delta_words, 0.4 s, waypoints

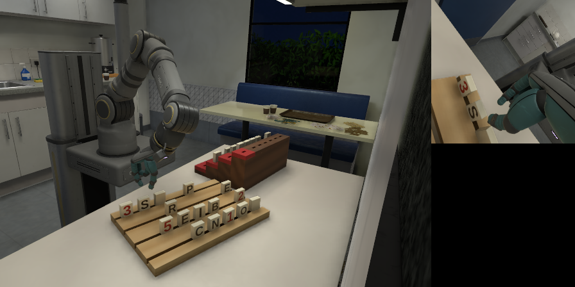R -166 333 636, 3 100 6, -91 0 42, 10, tips 12 24 104, 13 56 105, 5 36 62. Base. Camera 1274, 1 32 95, 100 -4 0

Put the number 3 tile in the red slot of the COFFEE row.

R left 42 down 17 near 39 tipnear 3 cw 25 tipleft 2t500500500i500500500m500500500 B500500500
